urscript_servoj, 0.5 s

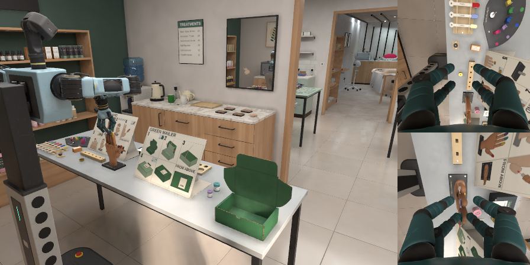R joints 87 17 -103 108 -105 76 -86, 389 15 1040, 13 3 -99, 99 0 13, 32, tips 19 -24 131, 19 24 131, -19 13 133, -19 -13 133. L joints 65 103 -68 123 -87 85 23, 335 429 1130, 0 0 -100, 100 4 0, 32, tips 19 24 131, 19 -24 131, -19 -24 131, -19 24 131. Torso joints 862. Base. Camera -560 -1363 1515, 77 57 -30, 59 -81 -1
servoj([1.5156, 0.3015, -1.8032, 1.8819, -1.8405, 1.3214, -1.5076]) # right
rq_move(182) # right
set_thumb([0.019, -0.024, 0.131]) # right
set_index([0.019, 0.024, 0.131]) # right
set_middle([-0.019, 0.013, 0.133]) # right
set_ring([-0.019, -0.013, 0.133]) # right
servoj([1.1317, 1.8058, -1.1813, 2.1539, -1.5133, 1.4826, 0.4100]) # left
rq_move(182) # left
set_thumb([0.019, 0.024, 0.131]) # left
set_index([0.019, -0.024, 0.131]) # left
set_middle([-0.019, -0.024, 0.131]) # left
set_ring([-0.019, 0.024, 0.131]) # left
set_torso([0.862])
set_base([0.000, 0.000, 0.0000])

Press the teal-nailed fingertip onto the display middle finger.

servoj([1.4927, 0.2988, -1.8231, 1.8663, -1.8641, 1.2975, -1.5099]) # right
set_middle([-0.019, 0.001, 0.129]) # right
set_ring([-0.019, -0.003, 0.130]) # right
servoj([1.1321, 1.8011, -1.1793, 2.1510, -1.5137, 1.4864, 0.4116]) # left
rq_move(181) # left
set_index([0.019, -0.025, 0.131]) # left
set_ring([-0.019, 0.025, 0.132]) # left
set_base([0.000, 0.000, -0.0002])
